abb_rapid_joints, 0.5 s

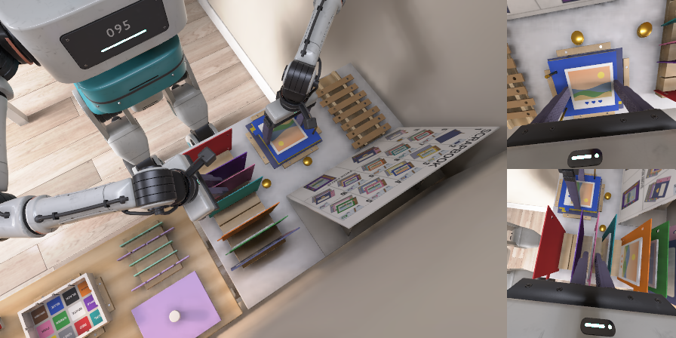R joints 82 26 -77 95 95 -77 -20, 462 14 127, -3 44 -90, 100 -6 -6, 17. L joints 87 62 -98 117 84 -81 53, 395 273 28, -1 0 -100, -5 -100 0, 107. Torso joints 282. Base. Camera 664 -62 859, -25 22 -94, 57 82 4
T_ROB_R: MoveAbsJ [81.7,26.4,-76.7,94.5,95.1,-77.0,-19.7], vmax, fine, tool0;
T_ROB_R: g_MoveTo 16.9;
T_ROB_L: MoveAbsJ [87.3,61.9,-98.4,117.0,84.1,-81.3,52.8], vmax, fine, tool0;
T_ROB_L: g_MoveTo 106.8;
Set_torso [282.1];
Set_base [0.0,0.0,0.0];

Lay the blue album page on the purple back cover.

T_ROB_R: g_MoveTo 0.0;
T_ROB_L: MoveAbsJ [86.9,61.9,-98.5,116.9,83.7,-80.8,52.8], vmax, fine, tool0;
T_ROB_L: g_MoveTo 121.8;
Set_base [-0.2,0.0,0.0];
